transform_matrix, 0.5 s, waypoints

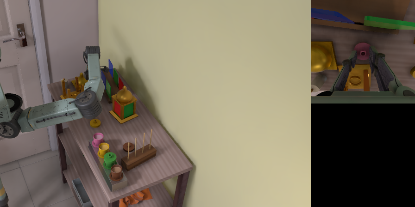R 682 170 39, 0 0 -100, 0 -100 0, 31. Base. Camera 117 -1295 1288, 42 64 -64, 87 -49 8
matrix: 1.000 0.003 0.001 0.682 0.003 -1.000 0.000 0.170 0.001 0.000 -1.000 0.039; gripper: 0.031
base: 0.000 0.000 0.000

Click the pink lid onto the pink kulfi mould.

matrix: 1.000 0.002 0.002 0.682 0.002 -1.000 0.001 0.169 0.002 -0.001 -1.000 0.031; gripper: 0.000
